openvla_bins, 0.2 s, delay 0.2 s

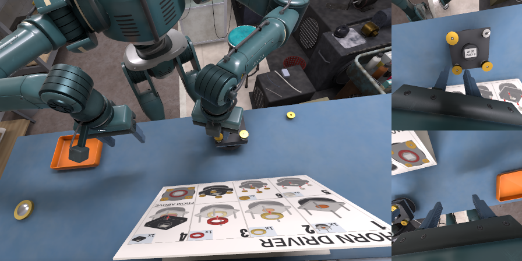R -180 24 491, 12 43 89, -99 12 7, 72. L 63 9 531, 13 44 89, 95 21 -24, 33. Base. Camera 587, -13 -44 -89

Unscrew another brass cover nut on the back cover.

128 128 128 128 128 128 167 128 129 130 128 128 128 77 128 128 128
